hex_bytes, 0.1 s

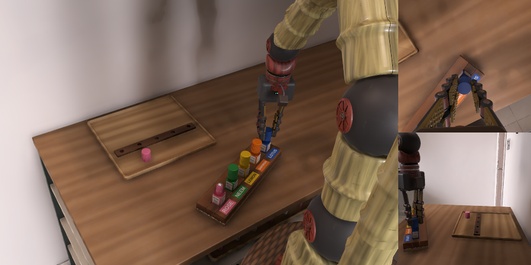R 231 764 923, 0 100 0, 100 0 10, 25. Base. Camera 878, 3 65 76, 100 -4 0

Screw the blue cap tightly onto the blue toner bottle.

800800800808806AA7DAD800800800
